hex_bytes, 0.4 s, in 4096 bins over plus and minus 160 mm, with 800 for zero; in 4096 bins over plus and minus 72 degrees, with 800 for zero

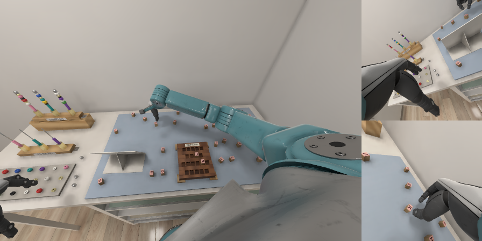R -139 473 501, 0 100 -1, -43 1 90, 12, tips 16 28 124, 16 66 125, 7 44 74. L -421 390 73, 0 100 0, 40 0 -92, 96, tips 15 12 123, 21 -106 124, 4 -106 125. Base. Head -35 45. Camera 550, 0 71 71, 100 0 0

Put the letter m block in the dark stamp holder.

7FC80781D8007FD80CE21800800800800800800800800800800800800800800800000800800800800800800800800800800800800800800
